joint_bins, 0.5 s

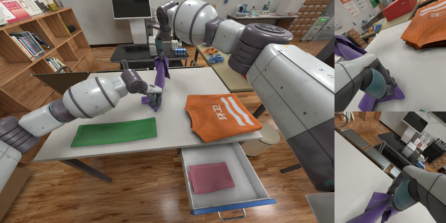R joints 122 15 -86 50 76 -68 27, 1012 -43 1018, -13 -2 -99, 98 17 -13, 0, tips 22 48 154, 29 67 154, 5 66 155. L joints 93 38 -72 105 56 -62 23, 739 12 839, -1 0 -100, -74 67 1, 0, tips 19 -52 152, 35 -59 154, 6 -60 153. Torso joints 401. Base. Head -6 49. Camera 225 -8 1349, 66 -6 -75, -10 -100 0

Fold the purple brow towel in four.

129 127 129 126 128 127 127 0 128 128 128 128 128 128 128 128 128 128 129 128 129 128 128 128 0 128 128 128 128 128 128 128 128 128 128 128 128 128 128 128
